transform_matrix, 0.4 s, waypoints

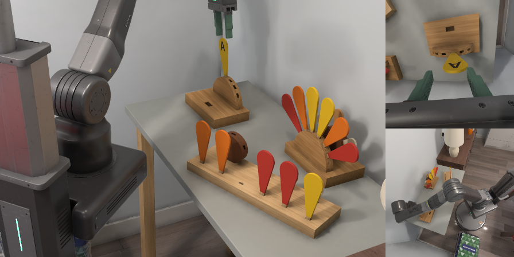R 670 -145 255, -14 -16 -98, 65 72 -22, 58. Base. Camera -984 -744 934, 79 34 -51, 40 -92 1
matrix: -0.743 0.655 -0.141 0.670 0.670 0.724 -0.165 -0.145 -0.006 -0.217 -0.976 0.255; gripper: 0.058
base: 0.000 0.000 0.000

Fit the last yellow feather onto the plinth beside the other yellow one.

matrix: -0.460 0.880 -0.121 0.605 0.888 0.450 -0.100 -0.197 -0.033 -0.153 -0.988 0.276
